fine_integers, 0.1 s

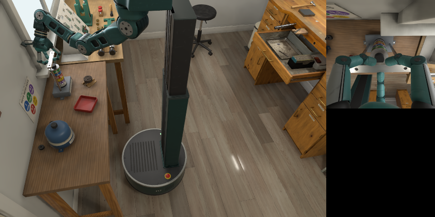R 566 -226 222, 2 -2 -100, -46 -89 1, 27, tips 0 -20 135, 18 10 135, -21 12 135. Base. Camera 83 871 1048, -10 -63 -77, -99 13 2
56611,-22617,22248,30406,-7462,344,2659,0,-1978,13544,1755,1013,13533,-2144,1238,13544,0,0,0

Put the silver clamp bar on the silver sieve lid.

56716,-22131,21438,30420,-7469,357,1206,0,-1780,13401,1552,1011,13432,-1643,637,13237,-1,0,-6
